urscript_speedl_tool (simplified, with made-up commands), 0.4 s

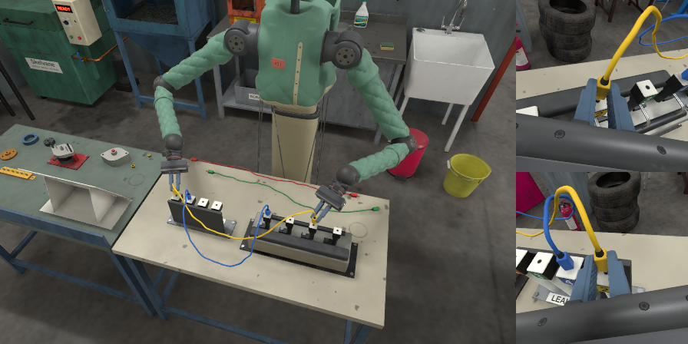R -381 1090 960, 8 45 -89, -100 0 -9, 15. L 202 1075 783, -62 46 -64, -72 0 70, 15. Base. Camera 2147, -2 72 69, 100 2 0

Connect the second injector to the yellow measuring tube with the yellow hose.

right: speedl(in_tool([-0.032, -0.001, 0.015, 0.00, 0.00, 0.00]), a=5)
right: rq_move(255)
left: speedl(in_tool([-0.032, 0.002, 0.014, 0.00, 0.00, 0.00]), a=5)
left: rq_move(255)
set_base([0.000, 0.000, 0.000])
